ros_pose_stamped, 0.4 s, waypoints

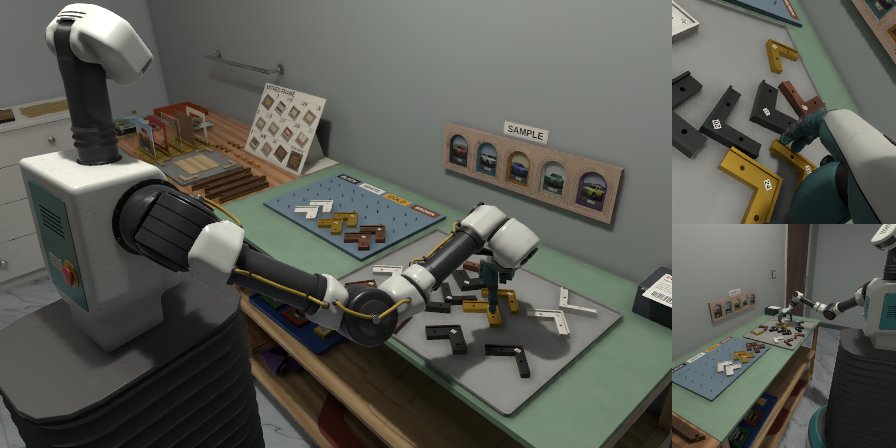R 599 -432 60, 2 2 -100, 82 57 3, 84, tips 15 -3 124, 24 96 125, 6 96 125, -10 40 66, -22 40 59. Base. Camera -292 -822 754, 64 60 -47, 66 -75 -6
pose: {position: {x: 0.5987, y: -0.4321, z: 0.0602}, orientation: {x: 0.462, y: 0.887, z: 0.013, w: 0.007}}
gripper: {position: 0.0835}
thumb: {thumb_x: 0.0147, thumb_y: -0.0026, thumb_z: 0.1244}
index: {index_x: 0.0237, index_y: 0.0957, index_z: 0.1254}
middle: {middle_x: 0.0064, middle_y: 0.0962, middle_z: 0.1252}
ring: {ring_x: -0.0098, ring_y: 0.0402, ring_z: 0.0660}
little: {little_x: -0.0217, little_y: 0.0396, little_z: 0.0592}
base: {forward: 0.0000, left: 0.0000, turn_left: 0.000}

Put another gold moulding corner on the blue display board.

pose: {position: {x: 0.5888, y: -0.4489, z: 0.0508}, orientation: {x: 0.463, y: 0.886, z: 0.013, w: 0.006}}
gripper: {position: 0.0845}
thumb: {thumb_x: 0.0147, thumb_y: -0.0030, thumb_z: 0.1244}
index: {index_x: 0.0242, index_y: 0.0956, index_z: 0.1254}
middle: {middle_x: 0.0063, middle_y: 0.0966, middle_z: 0.1252}
ring: {ring_x: -0.0098, ring_y: 0.0401, ring_z: 0.0660}
little: {little_x: -0.0216, little_y: 0.0396, little_z: 0.0592}
base: {forward: -0.0002, left: -0.0001, turn_left: -0.001}
